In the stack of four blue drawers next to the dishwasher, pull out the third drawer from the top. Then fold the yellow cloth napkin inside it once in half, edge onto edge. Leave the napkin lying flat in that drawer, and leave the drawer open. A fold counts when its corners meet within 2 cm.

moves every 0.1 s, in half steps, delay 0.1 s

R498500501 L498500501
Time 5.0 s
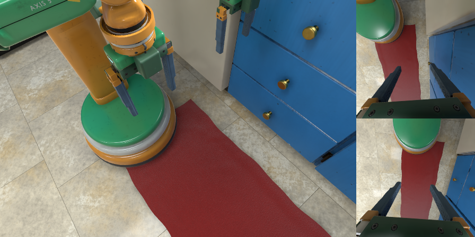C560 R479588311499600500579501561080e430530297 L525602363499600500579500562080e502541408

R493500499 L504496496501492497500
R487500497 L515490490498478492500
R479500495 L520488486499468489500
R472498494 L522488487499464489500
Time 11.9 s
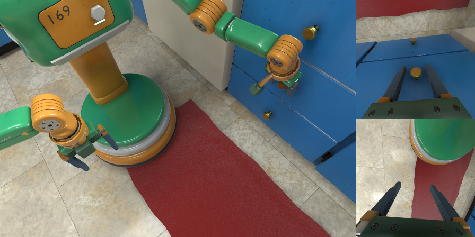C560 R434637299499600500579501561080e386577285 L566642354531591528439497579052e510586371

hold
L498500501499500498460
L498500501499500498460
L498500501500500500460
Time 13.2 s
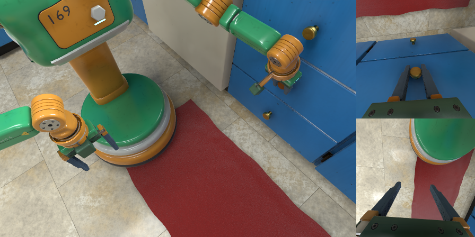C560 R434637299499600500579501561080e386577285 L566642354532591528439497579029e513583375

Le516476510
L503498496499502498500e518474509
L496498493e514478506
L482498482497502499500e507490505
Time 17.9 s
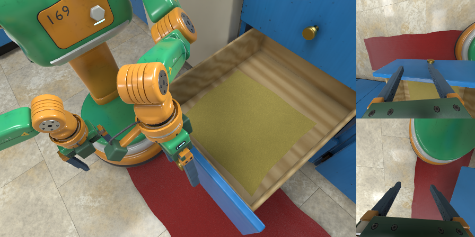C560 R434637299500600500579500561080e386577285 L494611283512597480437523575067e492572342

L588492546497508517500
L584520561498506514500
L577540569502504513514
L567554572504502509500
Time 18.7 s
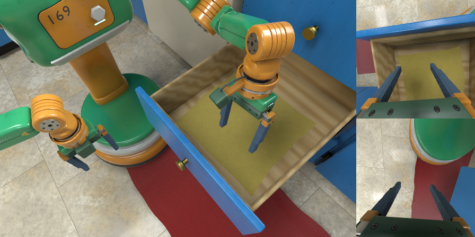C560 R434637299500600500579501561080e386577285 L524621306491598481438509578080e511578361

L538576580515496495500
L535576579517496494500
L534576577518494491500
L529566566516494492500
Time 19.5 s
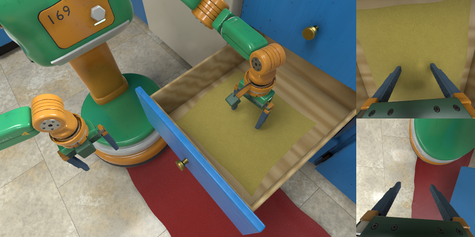C560 R434637299499600500579501561080e386577285 L537648333499600500434499575080e511586377

hold
hold
hold
L496506502
L492520502
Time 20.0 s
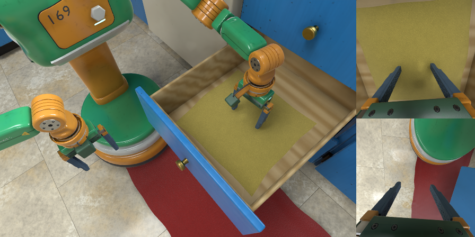C560 R434637299499600500579501561080e386577285 L537648333500600500434500575080e511586377

L490524503
L495516503
L498508501
L498506501
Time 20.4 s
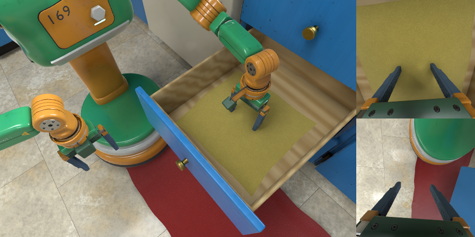C560 R434637299499600500579501561080e386577285 L536652334500600500434500575080e510588377

L500504500
L500506500
hold
hold
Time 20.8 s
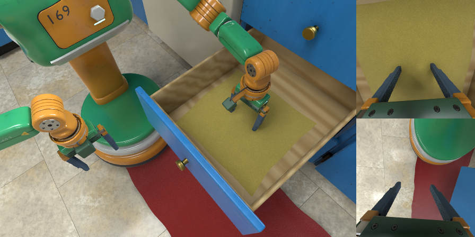C560 R434637299499600500579501561080e386577285 L536652334500600500434500575080e510587377

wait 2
L500506500497500499493
hold
L500506500500500500493
hold
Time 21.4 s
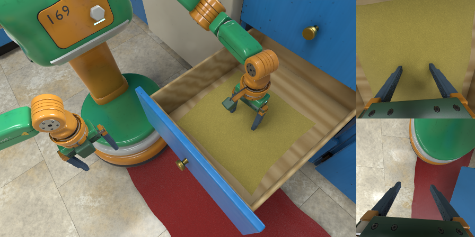C560 R434637299500600500579501561080e386577285 L536652334500600500434500575073e510588377

L500506500499500498495
hold
hold
hold
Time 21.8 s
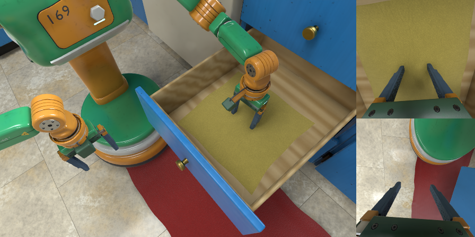C560 R434637299499600500579501561080e386577285 L536652334500600500434500575062e510588376

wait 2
L500492500
L498484501498500501518
L498484501
R498500501 L499492503499500498500
L501498502
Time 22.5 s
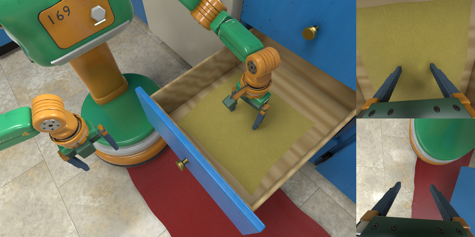C560 R434637299499600500579501561080e386577285 L535650333499600500434500575080e510587377

hold
hold
hold
L499504498
L502512495501500502500
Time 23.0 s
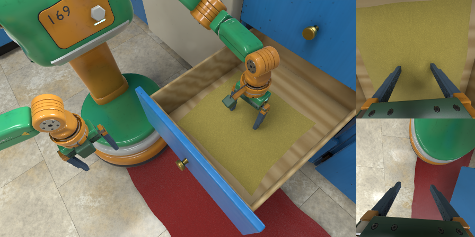C560 R434637299499600500579501561080e386577285 L536650334500600500434500575080e510587378

L504516494
L503510496
L500506500
L498506501
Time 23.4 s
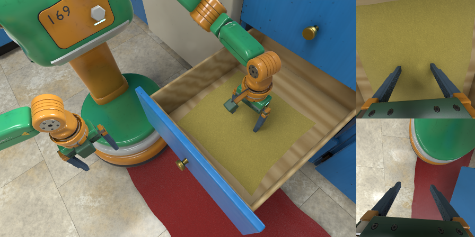C560 R434637299499600500579501561080e386577285 L536652333499600500434499575080e510587375

hold
hold
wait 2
L498506501500500500493
hold
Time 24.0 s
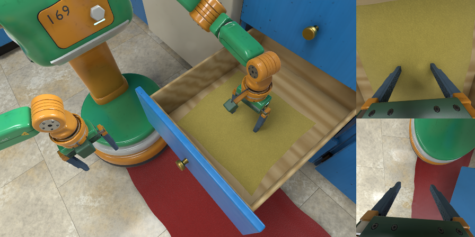C560 R434637299499600500579501561080e386577285 L536652333500600500434500575079e510587375

L499506503500500500493
hold
L499506503500500500495
hold
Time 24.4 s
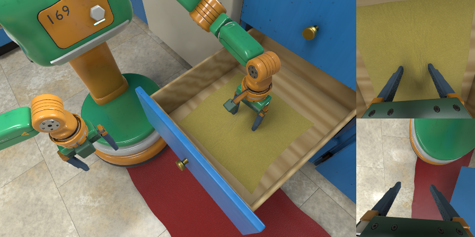C560 R434637299499600500579501561080e386577285 L536652333500600500434500575062e510587375

hold
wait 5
L501504502500500500490
L501504502500500500490
L498504501500500500490
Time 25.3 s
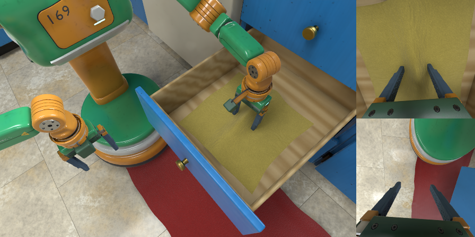C560 R434637299499600500579501561080e386577285 L536652333500600500434500575053e510587375

L498502501500500500490
L498502501500500500490
L499504503500500500490
L499504503500500500490
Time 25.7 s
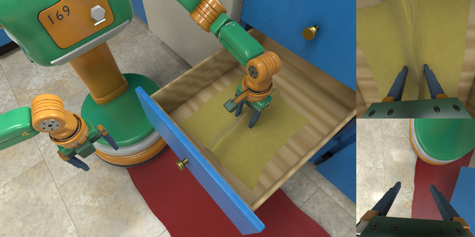C560 R434637299499600500579501561080e386577285 L536652332500600500434500575034e510587375

L499502503500500500490
L499502503500500500490
L498504501500500500490
L498504501500500500490
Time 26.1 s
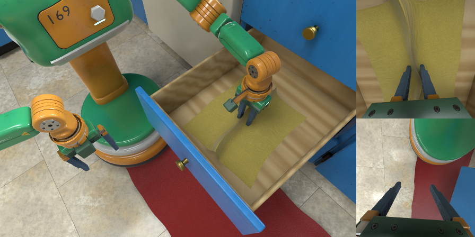C560 R434637299499600500579501561080e386577285 L536652333500600500434500575014e510587375

L498502501500500500493
L499502503500500500494
L501504502500500500495
hold
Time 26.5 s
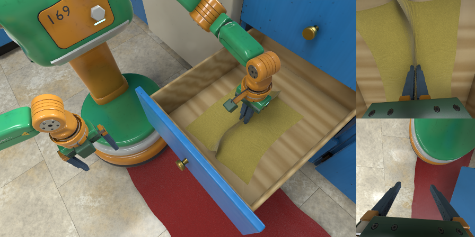C560 R434637299499600500579501561080e386577285 L536652333500600500434500576003e510587375

hold
L498502501
hold
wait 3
L497476495508500507500
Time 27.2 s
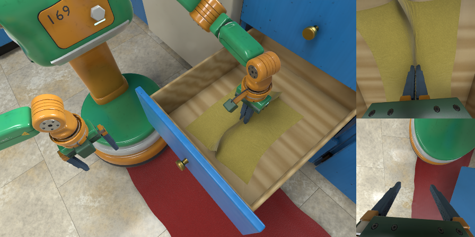C560 R434637299499600500579501561080e386577285 L536652333500600501434499575002e510587375

L496452488514500515500
L498446479517502516500
L504454473512504510500
L513460462500504500500
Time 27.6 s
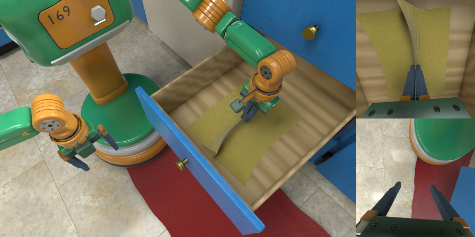C560 R434637299499600500579501561080e386577285 L536645330492599509435488575002e512580366

L522464451487504488500
L535466436477504480500
L545466424470502477500
L545468424470502475500
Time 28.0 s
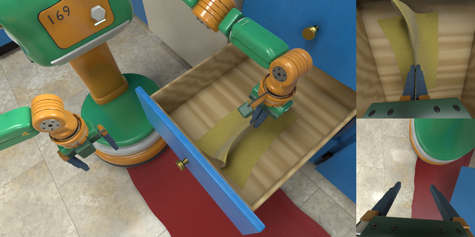C560 R434637299499600500579501561080e386577285 L541637320497600503437496578002e512573358

L536470437473504478500
L510470475486502489500
L484468517501500502500
L462470553507500505500
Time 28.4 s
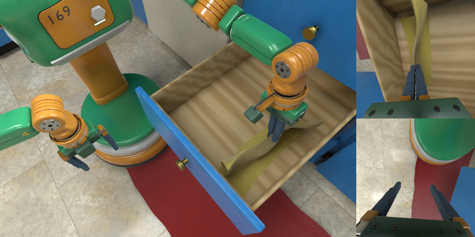C560 R434637299499600500579501561080e386577285 L547631308510599487439517578002e512572358

L446476572
L441490579500500500500e505552591
L443502578495500498500e499544597
L443518578494500496500e496530603
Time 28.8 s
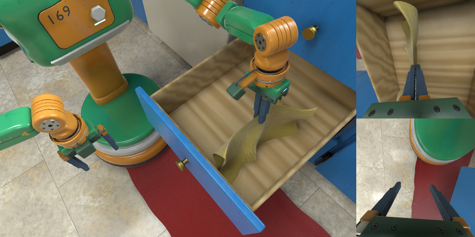C560 R434637299499600500579501561080e386577285 L538626320510599487439516578002e514582372

L442530576496500497500e489520599
L441544574508500507500e488514573
L443552573519500515500e485512546
L447560569525500519500e484510526
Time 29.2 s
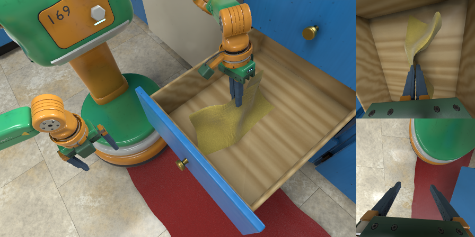C560 R434637299499600500579501561080e386577285 L526631335511598485440519578002e512587392

L454562559523500520500
L462568548519500515500
L470568538511500508500
L484544521506500504500
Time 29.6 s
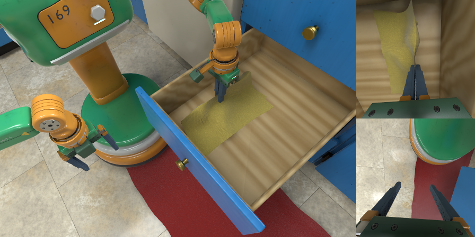C560 R434637299499600500579501561080e386577285 L517644348499600501439499579002e508589397

L494516510
L498500501500500500500
hold
L500500500
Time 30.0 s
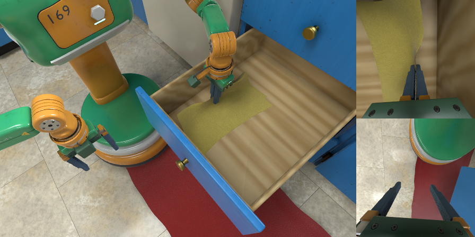C560 R434637299499600500579501561080e386577285 L515650351497600503439496579002e506590398

hold
L498500501500500500534
hold
hold
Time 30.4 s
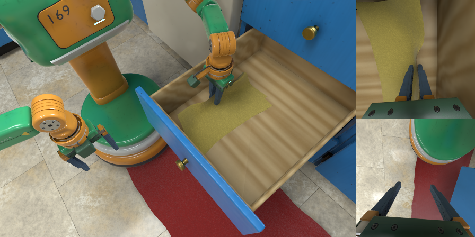C560 R434637299499600500579501561080e386577285 L514650351497600503439496579023e506590399

hold
L500496500
L502476499497500499500
L504456498496500497500
